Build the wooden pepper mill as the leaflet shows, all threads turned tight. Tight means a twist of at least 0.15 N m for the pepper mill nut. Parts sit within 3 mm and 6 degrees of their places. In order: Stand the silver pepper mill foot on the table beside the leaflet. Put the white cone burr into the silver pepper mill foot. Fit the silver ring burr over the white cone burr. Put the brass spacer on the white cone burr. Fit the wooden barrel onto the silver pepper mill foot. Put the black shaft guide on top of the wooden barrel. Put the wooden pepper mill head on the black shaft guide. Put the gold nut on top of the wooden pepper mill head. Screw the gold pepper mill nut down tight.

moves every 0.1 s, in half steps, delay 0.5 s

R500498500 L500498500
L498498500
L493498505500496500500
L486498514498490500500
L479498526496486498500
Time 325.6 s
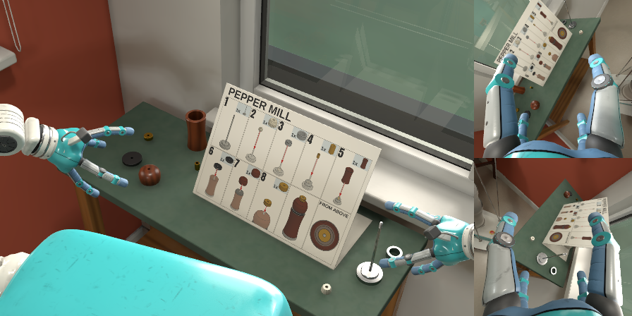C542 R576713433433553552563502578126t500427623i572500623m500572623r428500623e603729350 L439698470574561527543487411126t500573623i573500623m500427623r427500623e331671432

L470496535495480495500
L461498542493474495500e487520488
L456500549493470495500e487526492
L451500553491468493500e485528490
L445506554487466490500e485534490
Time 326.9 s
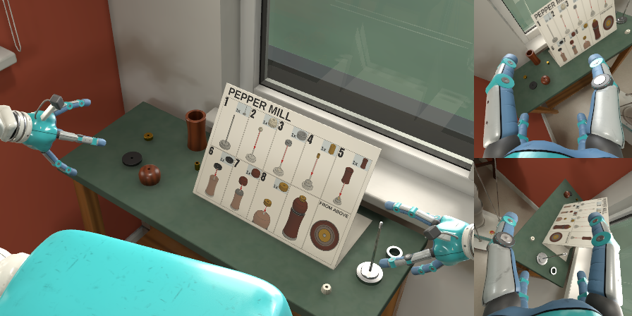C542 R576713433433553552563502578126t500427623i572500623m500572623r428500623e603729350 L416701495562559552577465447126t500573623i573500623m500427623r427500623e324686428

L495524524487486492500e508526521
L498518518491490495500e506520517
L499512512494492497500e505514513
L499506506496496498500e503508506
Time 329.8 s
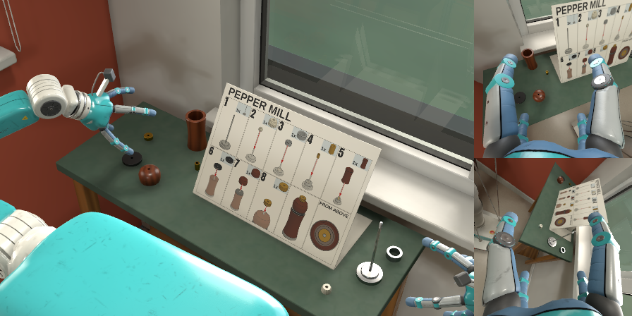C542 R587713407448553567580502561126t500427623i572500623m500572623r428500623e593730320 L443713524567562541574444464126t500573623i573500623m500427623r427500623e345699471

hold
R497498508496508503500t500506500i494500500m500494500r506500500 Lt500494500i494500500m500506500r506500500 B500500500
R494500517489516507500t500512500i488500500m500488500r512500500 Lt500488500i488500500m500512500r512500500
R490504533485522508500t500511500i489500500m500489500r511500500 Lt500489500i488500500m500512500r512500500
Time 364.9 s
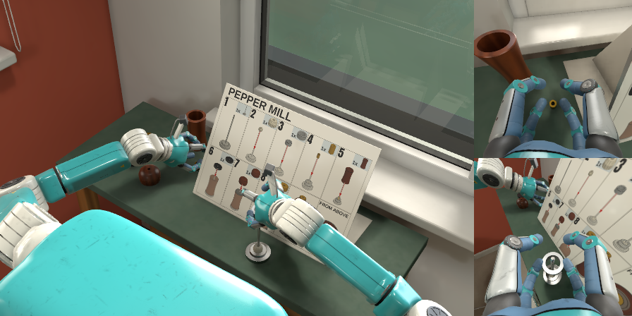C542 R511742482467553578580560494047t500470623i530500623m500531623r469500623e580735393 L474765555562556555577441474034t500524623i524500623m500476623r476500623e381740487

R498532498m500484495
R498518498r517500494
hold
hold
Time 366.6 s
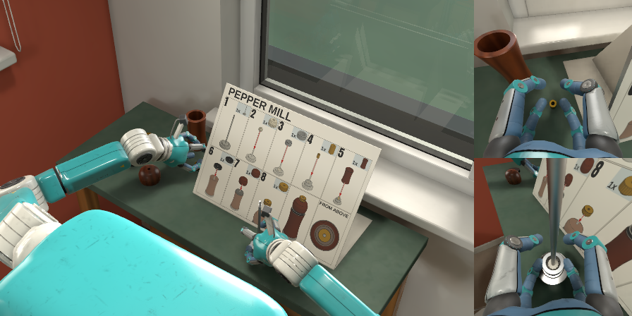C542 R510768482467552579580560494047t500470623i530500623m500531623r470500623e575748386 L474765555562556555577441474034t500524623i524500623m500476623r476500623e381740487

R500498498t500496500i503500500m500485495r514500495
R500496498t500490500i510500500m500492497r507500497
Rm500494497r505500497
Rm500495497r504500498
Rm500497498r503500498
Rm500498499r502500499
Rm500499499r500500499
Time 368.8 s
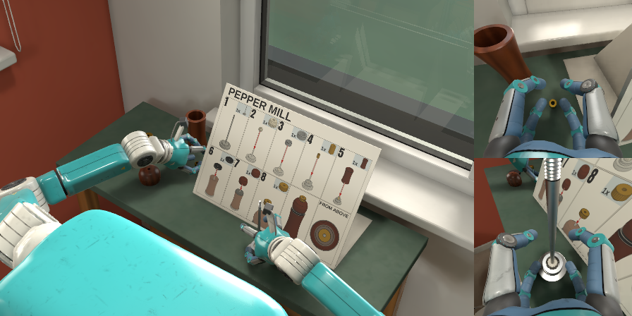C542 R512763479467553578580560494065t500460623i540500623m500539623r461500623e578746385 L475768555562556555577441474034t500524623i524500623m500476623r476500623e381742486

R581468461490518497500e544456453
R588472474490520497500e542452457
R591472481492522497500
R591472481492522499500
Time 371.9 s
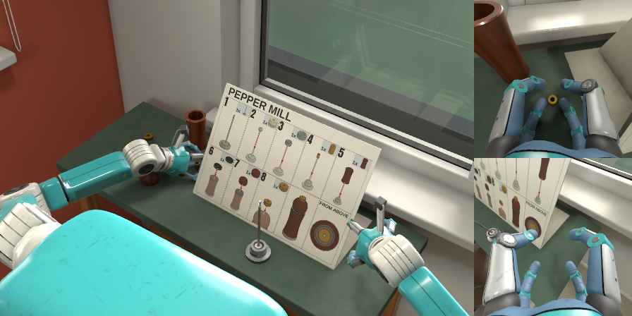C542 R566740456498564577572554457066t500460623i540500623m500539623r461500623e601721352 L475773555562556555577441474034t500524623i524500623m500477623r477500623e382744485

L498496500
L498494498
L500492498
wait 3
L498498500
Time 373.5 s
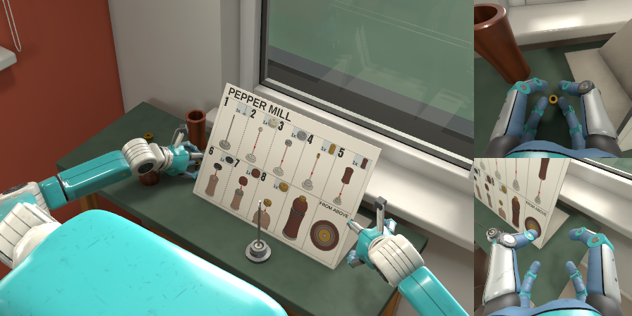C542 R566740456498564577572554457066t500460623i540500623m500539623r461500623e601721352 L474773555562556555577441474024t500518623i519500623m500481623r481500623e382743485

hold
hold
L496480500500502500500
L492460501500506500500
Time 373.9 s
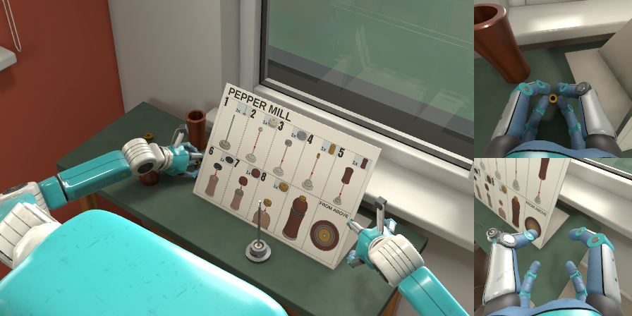C542 R566740456498564577572554457066t500460623i540500623m500539623r461500623e601721352 L474773555562556555577441474017t500514621i512500621m500484623r484500623e382743485

L481436504500510500500
L473416503500512500500
L476400495500518500500
L484396480500522500500
L505402460500522500500
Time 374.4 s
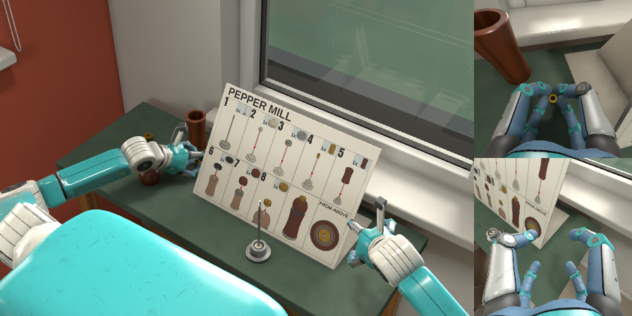C542 R566740456498564577572554457066t500460623i540500623m500539623r461500623e601721352 L473769555563556554576441472017t500514621i512500620m500484623r484500623e380741486

L525416443500522500500
L541430430500522500500
L550444421500522500500
L556456418500520500500
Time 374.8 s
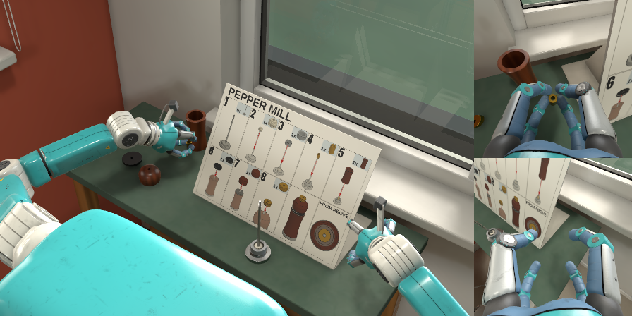C542 R566740456498564577572554457066t500460623i540500623m500539623r461500623e601721352 L469749554569556546572442463017t500514621i512500620m500484623r484500623e372727490

L558462416500518500500
L561468415498518500500
L561472415498518500500
L561476415500516498500
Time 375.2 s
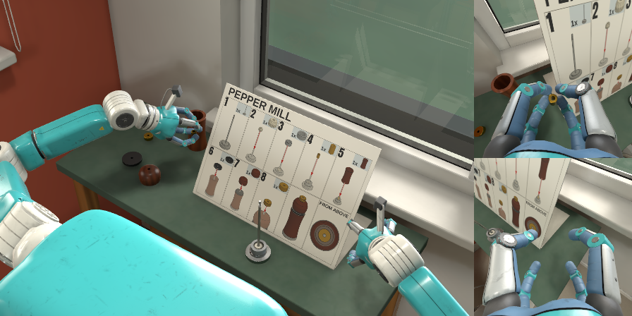C542 R566740456498564577572554457066t500460623i540500623m500539623r461500623e601721352 L477734539575556534565442451017t500514621i512500620m500484623r484500623e373720492

L561480413500516498500
L559482410500516500500
L559484410500518500500
L557486410500518500500
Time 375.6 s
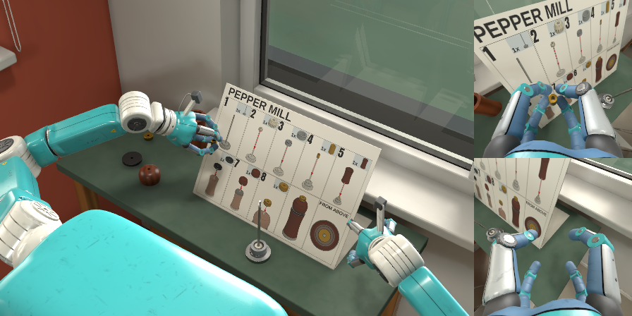C542 R566740456498564577572554457066t500460623i540500623m500539623r461500623e601721352 L491727520579557523558442443017t500514621i512500620m500484623r484500623e381720496

L553490412500516500500
L546494423500514500500
L536500438500514500500
L523506456500510500500
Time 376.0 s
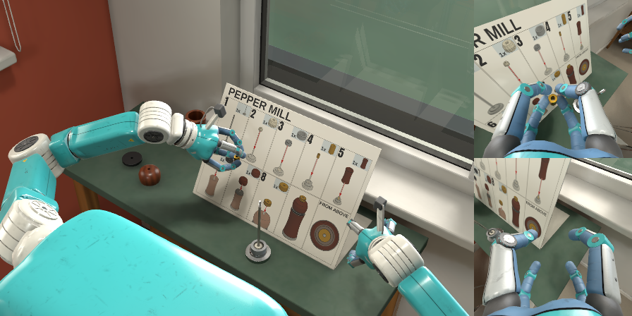C542 R566740456498564577572554457066t500460623i540500623m500539623r461500623e601721352 L504724501582556513550441436017t500514621i512500620m500484623r484500623e394722500

L514508471500508498500
hold
hold
hold
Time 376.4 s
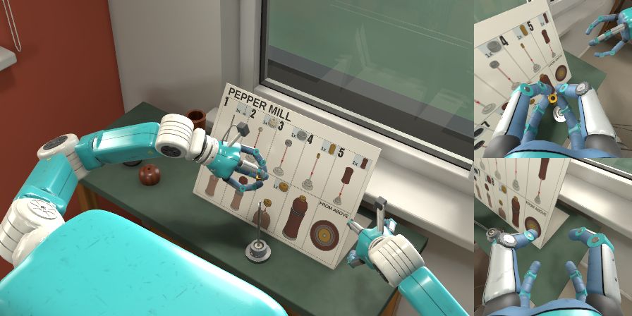C542 R566740456498564577572554457066t500460623i540500623m500539623r461500623e601721352 L514723486582556505544442432017t500514621i512500620m500484623r484500623e405723501

hold
L498498498
L496500498
L492500497
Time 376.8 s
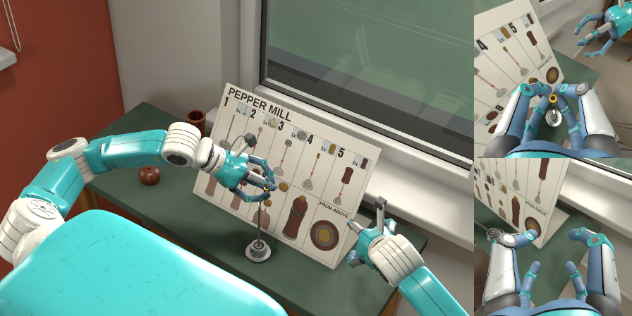C542 R566740456498564577572554457066t500460623i540500623m500539623r461500623e601721352 L516725481583556501540441430017t500514621i512500620m500484623r484500623e410725500

L490500497
L490500497
L490502499
L490504499
L492504497
L494504497
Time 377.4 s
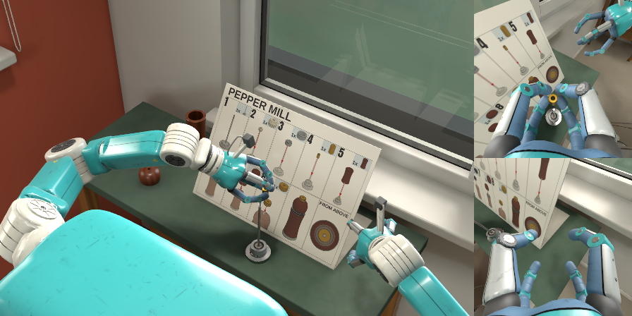C542 R566740456498564577572554457066t500460623i540500623m500539623r461500623e601721352 L515725480583556501540441430017t500514621i512500620m500484623r484500623e408725500

L496506498
L498508498
L498508498
L498508500
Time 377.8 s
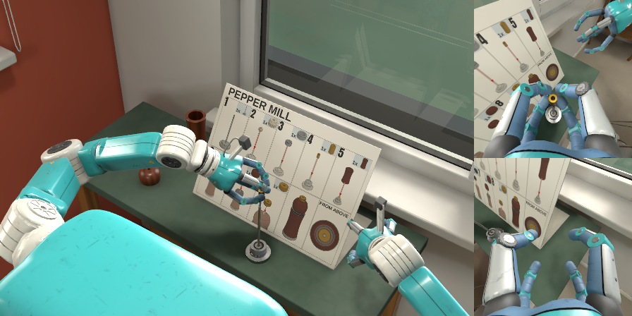C542 R566740456498564577572554457066t500460623i540500623m500539623r461500623e601721352 L513726480583556501540441430017t500514621i512500620m500484623r484500623e406726500

L500508500
L500506500
L498506498
L498506498
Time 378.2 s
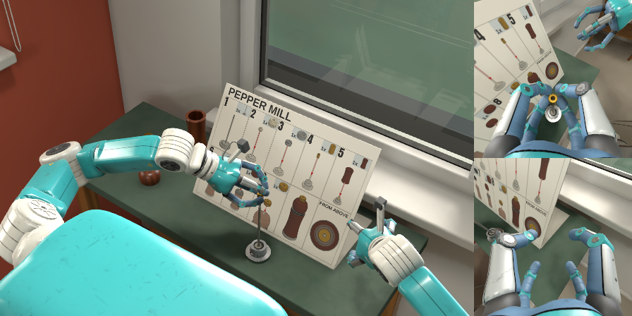C542 R566740456498564577572554457066t500460623i540500623m500539623r461500623e601721352 L513729480583556501540441430017t500514621i512500620m500484623r484500623e405727499

hold
hold
hold
L498512498
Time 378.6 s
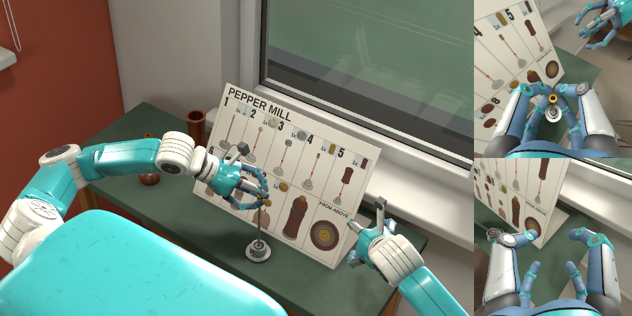C542 R566740456498564577572554457066t500460623i540500623m500539623r461500623e601721352 L513731480583556501540441430017t500514621i512500620m500484623r484500623e405728499

L498532498
L500554498
L500568498
L498578498
L498580500
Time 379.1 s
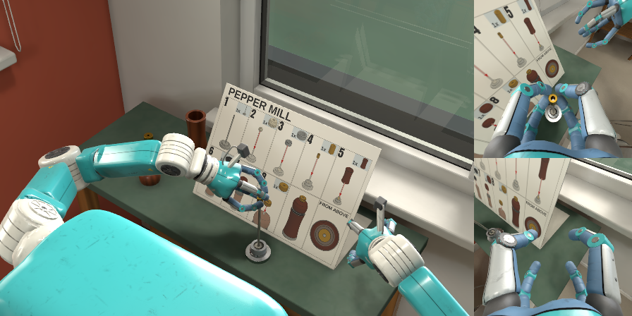C542 R566740456498564577572554457066t500460623i540500623m500539623r461500623e601721352 L513731480583556501540441430017t500514621i512500620m500484623r484500623e404729498

L498574498
L498562498
L498544498
L498530498
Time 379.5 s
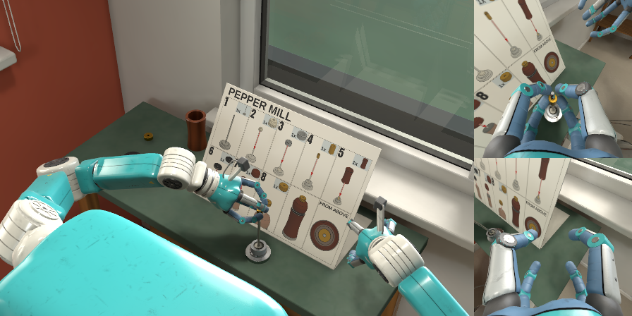C542 R566740456498564577572554457066t500460623i540500623m500539623r461500623e601721352 L513745480583556501540441430017t500514621i512500620m500484623r484500623e401738494

hold
hold
L498498500
hold
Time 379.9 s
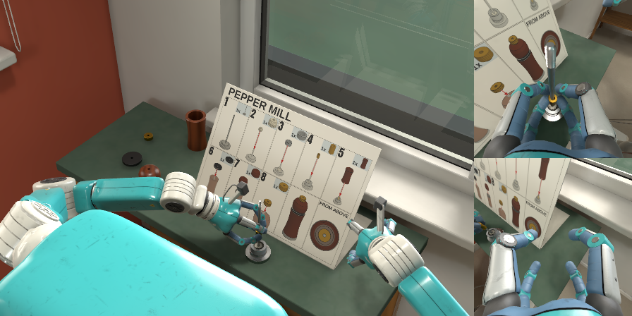C542 R566740456498564577572554457066t500460623i540500623m500539623r461500623e601721352 L513760480583556501540441430017t500514621i512500620m500484623r484500623e398745489

hold
hold
L500500498
L500504498
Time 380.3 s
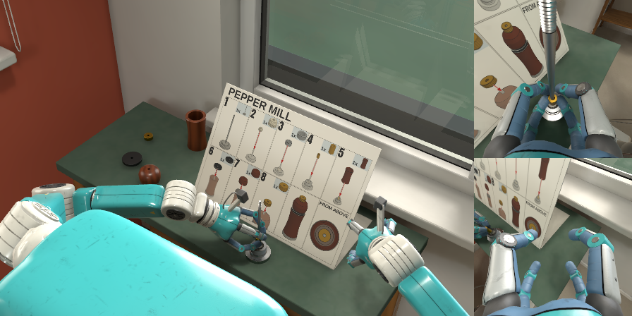C542 R566740456498564577572554457066t500460623i540500623m500539623r461500623e601721352 L513763480583556501540441430017t500514621i512500620m500484623r484500623e398746488

L498506498
L498506500
L498508498
L500508498
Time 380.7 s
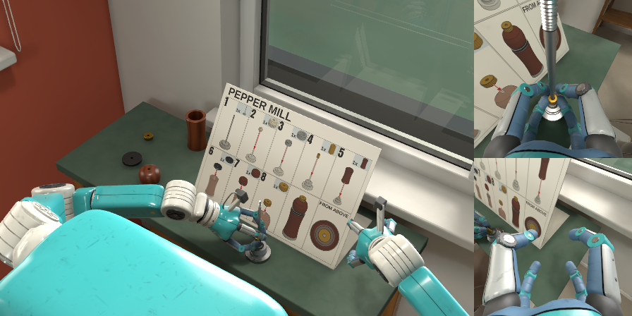C542 R566740456498564577572554457066t500460623i540500623m500539623r461500623e601721352 L513763480583556501540441430017t500514621i512500620m500484623r484500623e398746488

L500506498
L498498498
L498496500
hold
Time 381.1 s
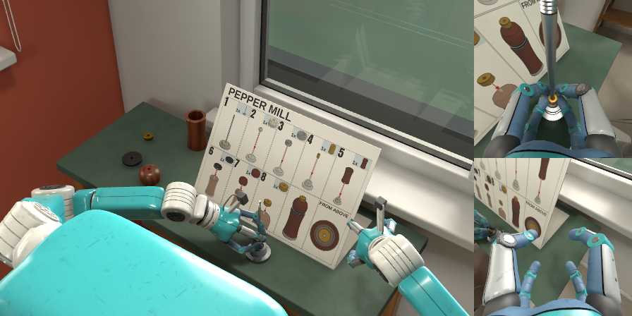C542 R566740456498564577572554457066t500460623i540500623m500539623r461500623e601721352 L513765480583556501540441430017t500514621i512500620m500484623r484500623e397747487

hold
hold
hold
L500492498
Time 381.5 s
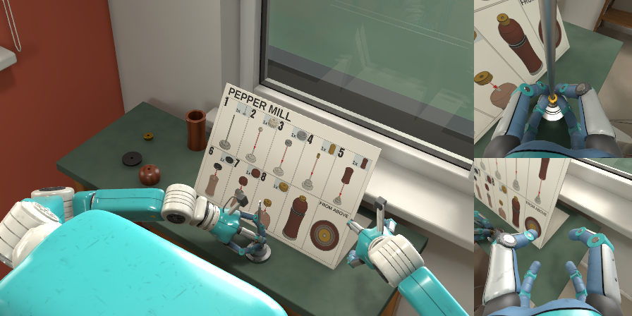C542 R566740456498564577572554457066t500460623i540500623m500539623r461500623e601721352 L513766480583556501540441430016t500514621i512500620m500484623r485500622e397747487

L500488498t500502500i502500500m500502498r502500498
L500490498500500500500t500506502i507500502m500498500r497500500
Lt500509502i511500502m500494500r493500500
Lm500493501r493500501
Li507500502
L498494500i503500501
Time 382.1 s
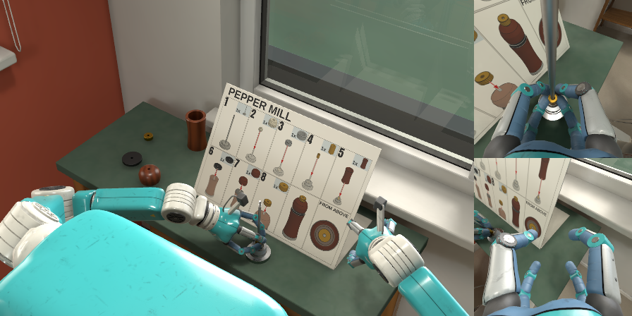C542 R566740456498564577572554457066t500460623i540500623m500539623r461500623e601721352 L513765480583556501540441430017t500514621i512500620m500484623r484500623e398746487

L492484499m500499500
L484470498t500504500i504500500m500496500r496500500
L470460500t500512500i513500500m500488500r488500500
L457456503t500520500i520500500m500480500r480500500
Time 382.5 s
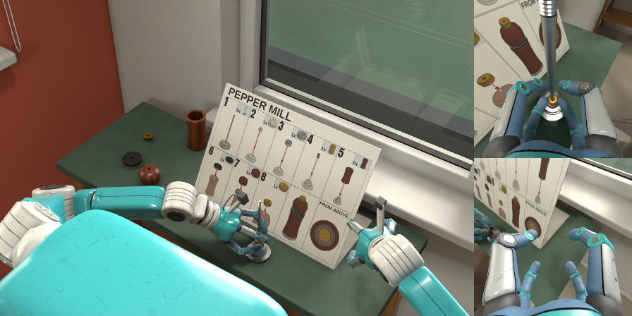C542 R566740456498564577572554457066t500460623i540500623m500539623r461500623e601721352 L513765480583556501540441430031t500522623i521500622m500478623r478500623e398746488

L448464516500494500500t500525500i526500500m500475500r475500500
L444470531500488502500t500521500i523500500m500478500r477500500
L437470551500486502500
L432470564500484502500i507500499
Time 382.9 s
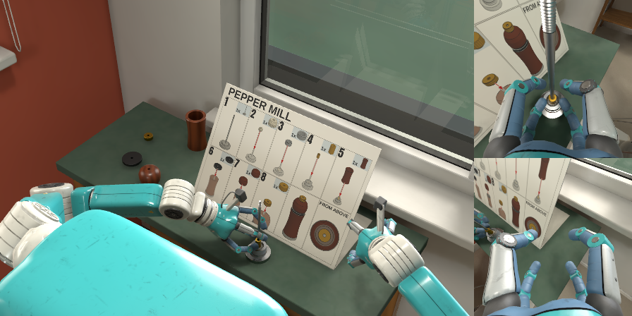C542 R566740456498564577572554457066t500460623i540500623m500539623r461500623e601721352 L510761480583556501540441430037t500525623i525500623m500475623r475500623e395744489

L431468570500484500500m500497499
L433468572500484500500
L439468575500482502500e442440493
L442468578500480502500e453442492
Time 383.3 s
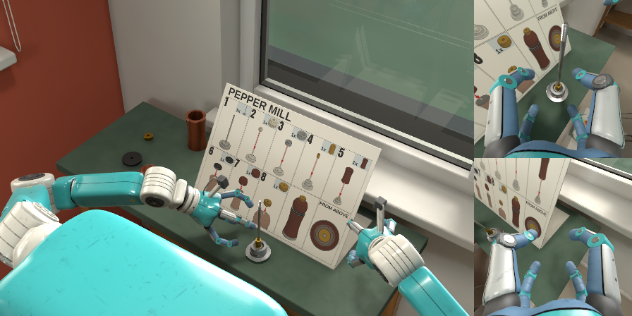C542 R566740456498564577572554457066t500460623i540500623m500539623r461500623e601721352 L499753485582557505545442432089t500552623i551500624m500449624r449500624e383736490

L446468582500480502500
L451468585500478502500
L461470588500478500500
L467472591500478500500
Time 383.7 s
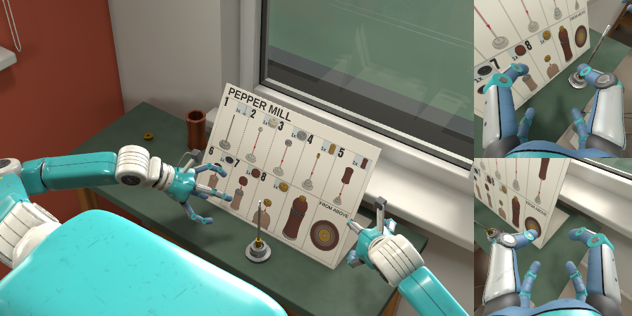C542 R566740456498564577572554457066t500460623i540500623m500539623r461500623e601721352 L484747501580557515553442438097t500555623i555500623m500445623r444500623e368724488

L476474596500476500500
L484478599502476500500
L494484598502478500500
L502488599502478500500
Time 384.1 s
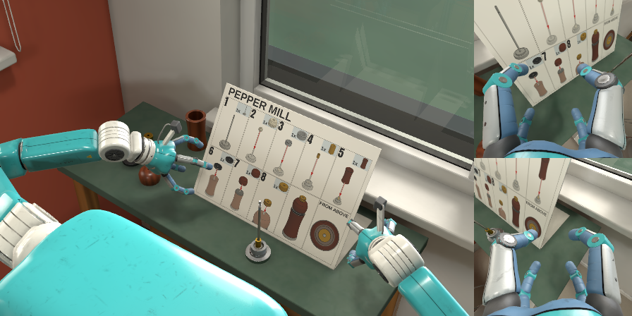C542 R566740456498564577572554457066t500460623i540500623m500539623r461500623e601721352 L473740520576558528563442448097t500555623i555500623m500445623r444500623e362715487

L510492600500480500500
L516498599500480500500
L520502597502482500500
L521506591502484500500
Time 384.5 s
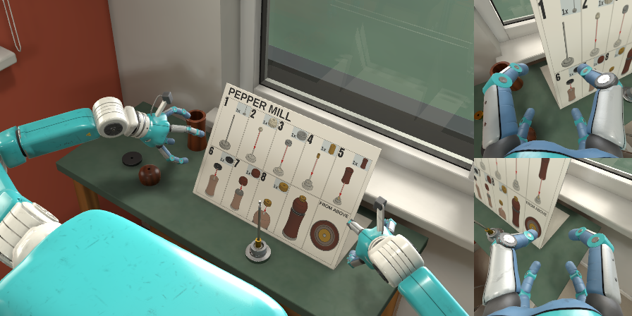C542 R566740456498564577572554457066t500460623i540500623m500539623r461500623e601721352 L468736542570558541571442459097t500555623i555500623m500445623r444500623e367714490

L519510577502486500500
L517512560502488500500
L511512540500490500500
L507510523
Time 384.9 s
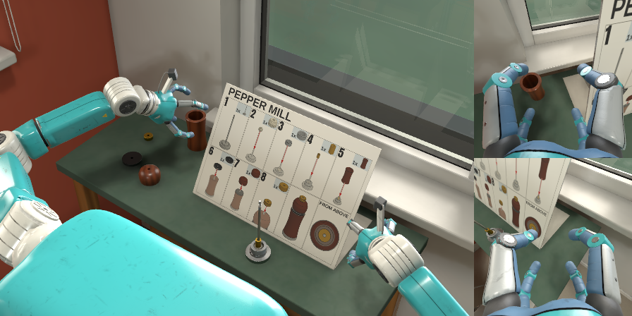C542 R566740456498564577572554457066t500460623i540500623m500539623r461500623e601721352 L471735564564558551576442471097t500555623i555500623m500445623r444500623e381717497

L501506510
L500500502502498498500
hold
L500496496500500500500
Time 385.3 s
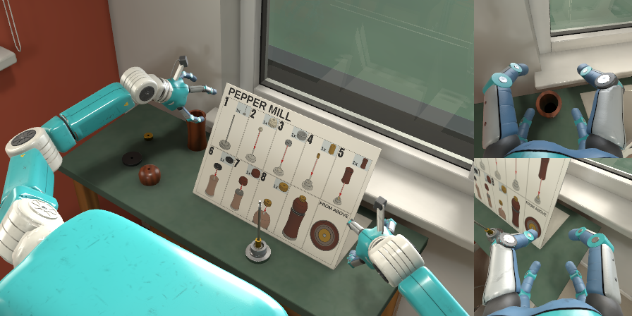C542 R566740456498564577572554457066t500460623i540500623m500539623r461500623e601721352 L474738579559558556579443477097t500555623i555500623m500445623r444500623e391718500

hold
hold
L498510500
L496522502
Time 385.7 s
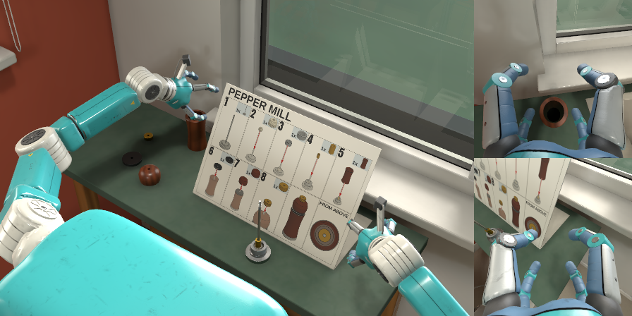C542 R566740456498564577572554457066t500460623i540500623m500539623r461500623e601721352 L475740583557558558579442479097t500555623i555500623m500445623r444500623e394718501

L498530502
L498532500
L498528498
L498520498
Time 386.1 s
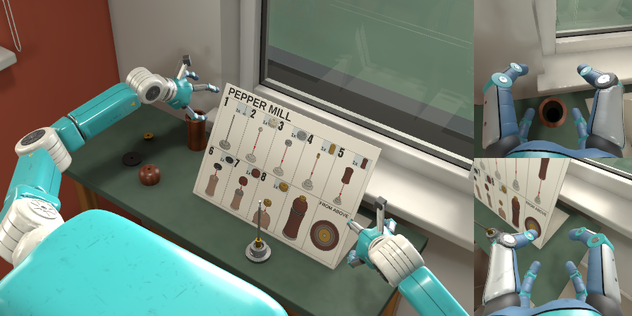C542 R566740456498564577572554457066t500460623i540500623m500539623r461500623e601721352 L475740583557558558579442479097t500555623i555500623m500445623r444500623e394719501

L500510498
L500502498
hold
Lt500494500i495500500m500505500r503500500
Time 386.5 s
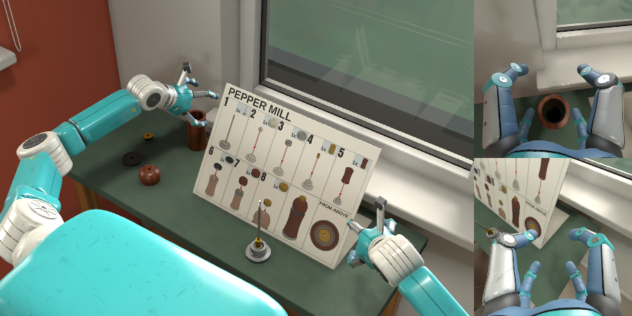C542 R566740456498564577572554457066t500460623i540500623m500539623r461500623e601721352 L475747583557558558579442479097t500555623i555500623m500445623r444500623e395722500

Lt500488500i487500500m500512500r511500500
Li488500500m500512500r511500500
Li495500500m500505500r510500500
Lt500507500i499500500r501500500
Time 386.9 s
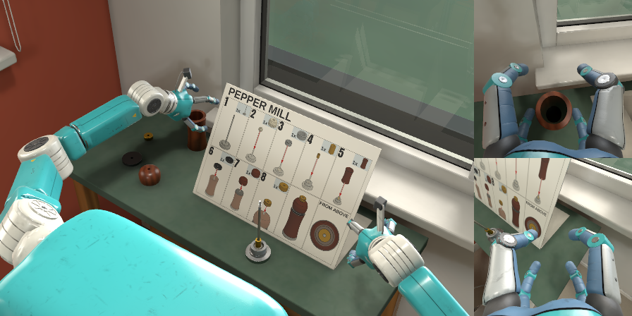C542 R566740456498564577572554457066t500460623i540500623m500539623r461500623e601721352 L475749583557558558579442479097t500555623i555500623m500445623r444500623e395723499

Lt500504500i495500500m500507500r506500500
Lt500498500i488500499m500514499r512500499
Lt500491499i483500497m500519497r518500497
Lt500492499m500518497
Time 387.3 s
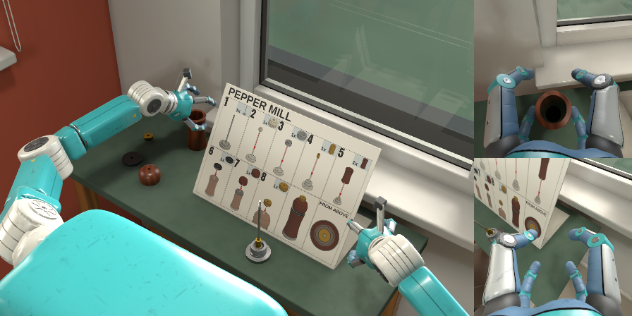C542 R566740456498564577572554457066t500460623i540500623m500539623r461500623e601721352 L475749583557558558579442479077t500544623i544500623m500453623r452500623e395723499

hold
Lt500501500i513500502m500502500r504500500
Lr505500500
Lm500503500r506500500
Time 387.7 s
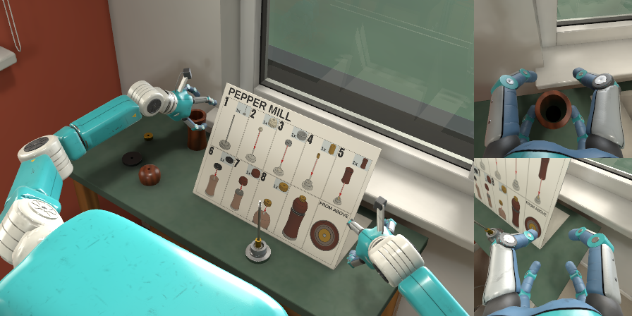C542 R566740456498564577572554457066t500460623i540500623m500539623r461500623e601721352 L475749583557558558579442479075t500544623i535500622m500455623r453500623e395723499

Li505500501m500505500r508500500
Lm500506500
Lm500507500r509500500
Lm500508500
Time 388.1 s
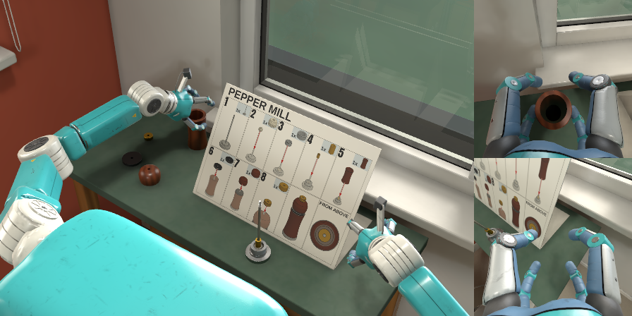C542 R566740456498564577572554457066t500460623i540500623m500539623r461500623e601721352 L475749583557558558579442479074t500541623i537500622m500454623r453500623e395723499

L498486496t500501500r510500499
L497472494500502500500m500509499
L490452481500506500500m500510499r510500499
L484434464500510500500m500511499r511500499
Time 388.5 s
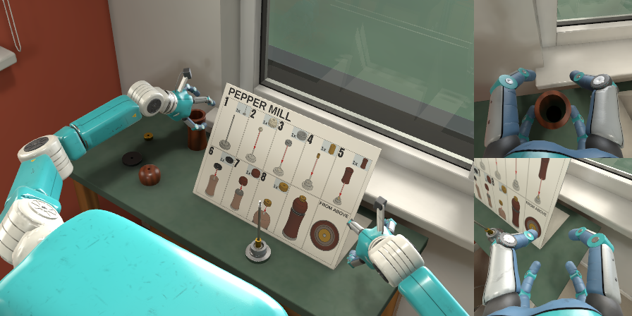C542 R566740456498564577572554457066t500460623i540500623m500539623r461500623e601721352 L475749583557558558579442479076t500542623i543500623m500453623r454500623e395723499

L482424449500512500500m500512499
L481420439500514500500r512500499
L486420432500516500500m500513499
L491422428500518502500m500514498r513500498
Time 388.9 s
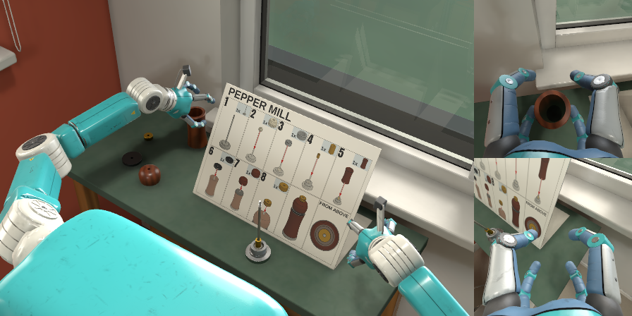C542 R566740456498564577572554457066t500460623i540500623m500539623r461500623e601721352 L475744581558558557579442478076t500543623i543500623m500453623r455500623e392720500

L497426425500518502500
L505428422498518500500m500515498
L514434421498520500500m500515498r514500498
L522438418500522502500m500516498
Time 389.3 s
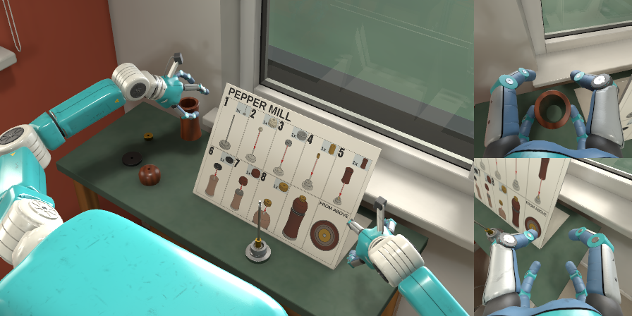C542 R566740456498564577572554457066t500460623i540500623m500539623r461500623e601721352 L471727568564558551576443469076t500543623i543500623m500454623r455500623e381713498

L530444417500522502500r515500498
L536450416500520500500m500517498r516500498
L543456414500520500500
L547464415498520502500m500518497
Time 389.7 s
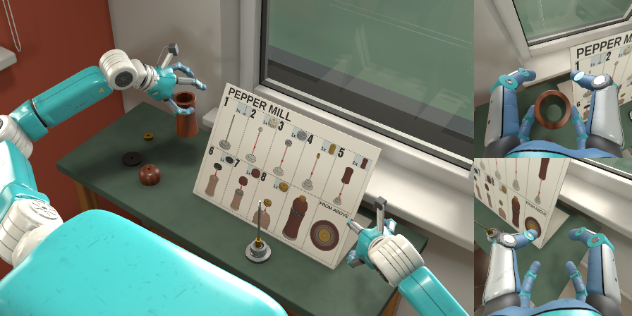C542 R566740456498564577572554457066t500460623i540500623m500539623r461500623e601721352 L472713551570559541571443459075t500543623i543500623m500454623r455500623e376706497

L552470416498520502500r517500497
L554476416500518500500m500518497r518500497
L557482414500518500500m500519497
L559486414500518500500
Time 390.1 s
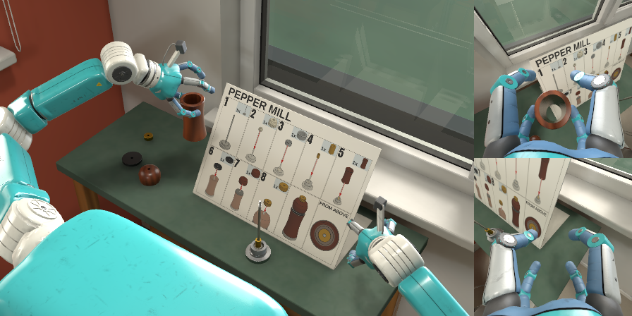C542 R566740456498564577572554457066t500460623i540500623m500539623r461500623e601721352 L480702533575559530565444449075t500543623i543500623m500455623r455500623e378701498

L560490417500516500500r519500497
L560496417500516500500m500520497
L558502416500514500500r520500497
L556506418500514500500m500521496
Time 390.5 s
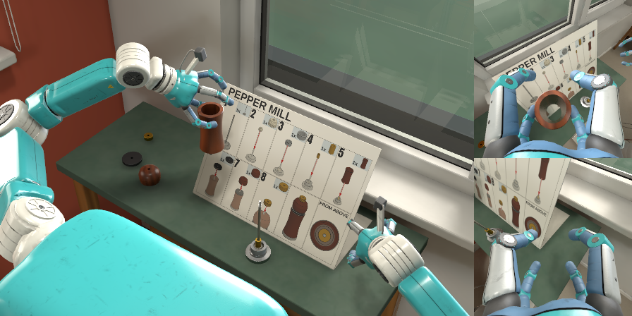C542 R566740456498564577572554457066t500460623i540500623m500539623r461500623e601721352 L492698514578560518558444440075t500543623i543500623m500455623r455500623e388700502

L551508428498512500500r521500496
L541512441498510500500m500522496
L529514457500508500500r522500496
L517512472500506500500
